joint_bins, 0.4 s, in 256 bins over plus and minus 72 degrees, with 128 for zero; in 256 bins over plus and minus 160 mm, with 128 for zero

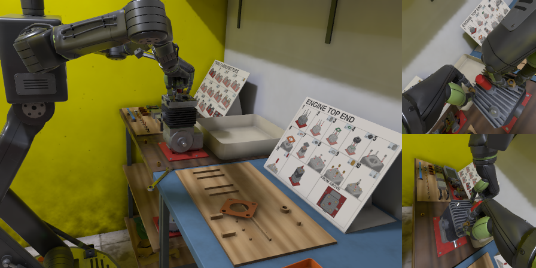R joints 113 38 -119 116 73 -28 41, 460 -33 240, 5 14 -99, 64 76 14, 1, tips 15 36 124, 16 59 126, 7 45 64, -10 42 57, -22 41 51. L joints 74 32 -70 105 53 -73 45, 531 41 241, 5 -7 -100, -90 42 -7, 0, tips 14 -36 124, 16 -58 126, 7 -44 64, -10 -41 57, -22 -41 52. Torso joints 470. Base. Camera 112 -1225 559, 34 87 -35, 94 -35 4

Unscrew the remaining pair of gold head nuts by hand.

108 133 150 112 189 118 34 0 128 128 128 128 128 128 128 128 127 128 129 127 128 128 128 128 119 125 131 109 104 165 0 128 128 128 128 128 128 128 128 128 128 127 127 128 128 128 129 128 128 128
